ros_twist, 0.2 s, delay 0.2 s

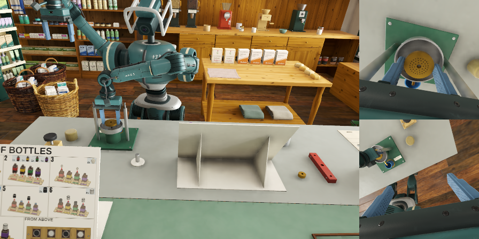R 373 -303 464, 0 0 -100, 0 -100 0, 110. L 442 -60 118, 0 0 -100, 21 -98 0, 58. Base. Camera 1364 476 688, -86 -19 -47, -24 97 3

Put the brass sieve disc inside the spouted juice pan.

right_twist: {linear: {x: 0.000, y: 0.000, z: 0.000}, angular: {x: 0.00, y: 0.00, z: 0.00}}
right_gripper: {position: 0.110}
left_twist: {linear: {x: 0.001, y: 0.000, z: -0.042}, angular: {x: 0.00, y: 0.00, z: 0.00}}
left_gripper: {position: 0.048}
cmd_vel: {linear: {x: 0.000, y: 0.000}, angular: {z: 0.00}}
